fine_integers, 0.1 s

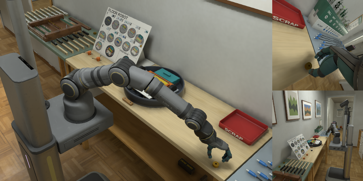R 341 -553 53, 0 0 -100, 59 -81 0, 38, tips 13 14 104, 20 65 105, 5 65 105. Base. Camera -392 -912 922, 53 61 -59, 76 -65 1
34084,-55302,5329,-29876,-9714,45,3777,1265,1433,10434,2028,6480,10530,545,6462,10506,0,0,0

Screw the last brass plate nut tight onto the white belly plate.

34323,-55317,2486,-29841,-9813,30,3851,1277,1350,10437,2027,6487,10529,544,6467,10502,-4,5,2
